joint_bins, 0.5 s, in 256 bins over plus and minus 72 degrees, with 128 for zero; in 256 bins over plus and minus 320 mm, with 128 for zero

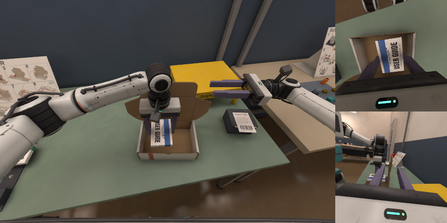R joints 53 52 -60 68 161 -78 82, 516 -174 271, 1 100 0, 100 -1 -2, 45. L joints 69 15 -76 94 71 -100 78, 433 26 116, -1 1 -100, -6 100 1, 84. Torso joints 393. Base. Head 0 50. Camera 147 0 578, 64 0 -76, 0 -100 0

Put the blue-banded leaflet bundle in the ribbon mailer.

128 128 128 128 128 128 128 90 128 121 126 121 126 130 124 148 128 128 128 128 128 128
